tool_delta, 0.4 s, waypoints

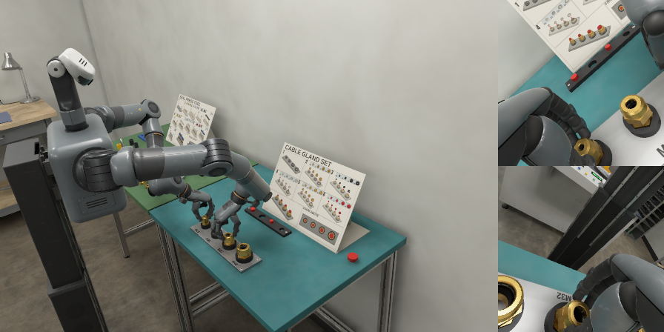R -159 895 1219, 0 100 0, -96 0 -27, 30, tips 17 23 124, 26 69 124, 6 70 124, -13 40 63. L -261 897 1356, 0 100 1, -84 0 -54, 18, tips 16 -28 123, 25 -63 125, 6 -63 124, -13 -40 64. Base. Camera 959, -4 45 89, 100 9 0

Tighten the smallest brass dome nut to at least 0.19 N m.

R499500503500500595486t502517496i499493498m500493498r500501495 L499500502501501595484t502485496i499509498m500506498r500500495 B500500500
